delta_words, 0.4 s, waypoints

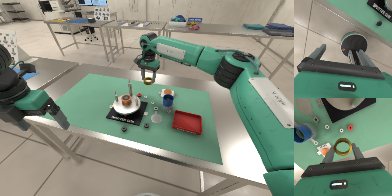R 9 382 581, 0 100 -1, -89 0 46, 58. L -307 296 199, 0 100 0, 100 0 3, 110. Camera 503, 0 68 74, 100 0 0

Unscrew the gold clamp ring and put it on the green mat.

R right 13 down 80 away 16 cw 28 close 10 L right 0 tipaway 0
